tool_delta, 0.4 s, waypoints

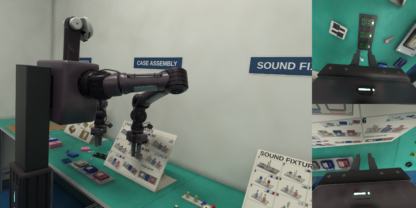R -74 401 1070, 0 100 0, 76 0 -65, 23. L -356 472 1405, 0 100 0, -42 0 -91, 23. Base. Camera 550, 1 12 99, 100 -8 0

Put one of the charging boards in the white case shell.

R500500500 L500502549500500502500 B500500500
